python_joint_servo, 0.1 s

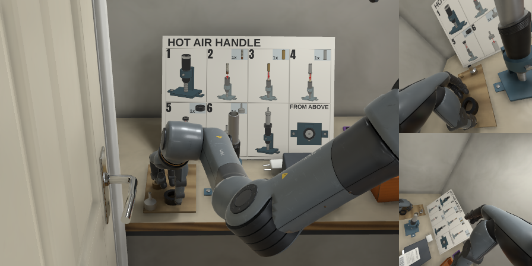R joints 91 59 -53 107 -105 95 -115, 504 -38 475, 0 0 -100, 100 0 0, 96, tips 17 -13 122, 29 106 123, 6 107 125, -18 107 121. L joints 23 42 -35 80 37 -44 19, 647 294 36, 0 0 -100, -98 19 -1, 49, tips 17 -14 124, 26 -79 125, 6 -79 125, -13 -40 66. Torso joints 765. Camera -388 891 909, 72 -46 -52, -54 -84 -1
right.servo_j([1.595, 1.028, -0.931, 1.862, -1.838, 1.662, -2.010])
right.gripper.move(0.096)
right.move_thumb(0.017, -0.013, 0.122)
right.move_index(0.029, 0.106, 0.123)
right.move_middle(0.006, 0.107, 0.125)
right.move_ring(-0.018, 0.107, 0.121)
left.servo_j([0.409, 0.737, -0.614, 1.399, 0.649, -0.772, 0.339])
left.gripper.move(0.049)
left.move_thumb(0.017, -0.014, 0.124)
left.move_index(0.026, -0.079, 0.125)
left.move_middle(0.006, -0.079, 0.125)
left.move_ring(-0.013, -0.040, 0.066)
torso.move(0.765)

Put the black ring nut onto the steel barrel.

right.servo_j([1.595, 1.029, -0.931, 1.863, -1.838, 1.662, -2.009])
left.servo_j([0.409, 0.721, -0.621, 1.370, 0.639, -0.749, 0.334])
left.gripper.move(0.048)
